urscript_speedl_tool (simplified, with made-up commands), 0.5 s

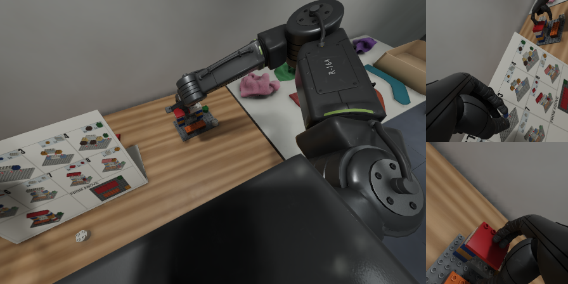R -117 443 406, -1 100 1, -48 -1 88, 55, tips 13 6 105, 20 73 105, 6 73 105, -8 34 55, -18 33 50. L -487 242 56, 0 100 0, -13 0 -99, 3, tips 13 -31 105, 20 -47 106, 5 -47 106, -8 -34 56, -18 -33 51. Base. Camera 559, 0 86 51, 100 0 0

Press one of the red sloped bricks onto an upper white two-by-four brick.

right: speedl(in_tool([-0.001, 0.000, -0.018, 0.00, -0.01, 0.00]), a=5)
right: rq_move(84)
right: set_thumb([0.000, 0.000, 0.000])
right: set_index([-0.001, -0.002, -0.001])
right: set_middle([0.000, 0.000, 0.000])
right: set_ring([0.000, 0.000, 0.000])
right: set_little([0.000, 0.000, 0.002])
left: speedl(in_tool([0.000, 0.001, 0.000, 0.00, 0.00, 0.00]), a=5)
left: rq_move(244)
left: set_thumb([0.000, 0.000, 0.000])
left: set_index([0.000, 0.000, 0.000])
left: set_middle([0.000, 0.000, 0.000])
left: set_ring([0.000, 0.000, 0.000])
left: set_little([0.000, 0.000, 0.000])
set_base([0.000, 0.000, 0.000])
